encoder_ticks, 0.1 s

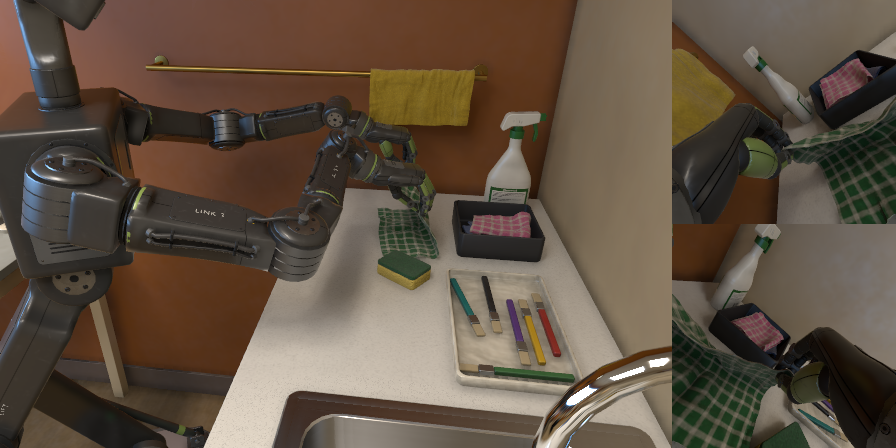R joints 73 14 -72 82 13 -83 74, 664 -47 1024, 39 -8 -92, 90 -19 40, 0, tips 15 46 121, 20 57 125, 4 55 124, -12 52 122, -27 54 109. L joints 69 28 -55 68 48 -44 13, 733 160 1031, 40 -10 -91, -85 34 -41, 0, tips 15 -44 123, 21 -56 125, 5 -46 123, -13 -48 121, -27 -49 109. Torso joints 441. Base. Camera 205 -915 1483, 27 85 -46, 95 -30 0
2880,2207,1229,2980,2196,1103,2886,0,15,46,121,20,57,125,4,55,124,-12,52,122,-27,54,109,2829,2372,1424,2823,2594,1546,2195,0,15,-44,123,21,-56,125,5,-46,123,-13,-48,121,-27,-49,109,441,0,0,2048

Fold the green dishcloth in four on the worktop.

2865,2212,1225,3012,2184,1084,2900,0,18,59,115,21,45,121,4,53,123,-12,52,122,-28,55,109,2805,2398,1428,2870,2580,1541,2217,0,17,-62,115,20,-44,120,5,-43,122,-13,-48,121,-27,-49,109,441,0,0,2048
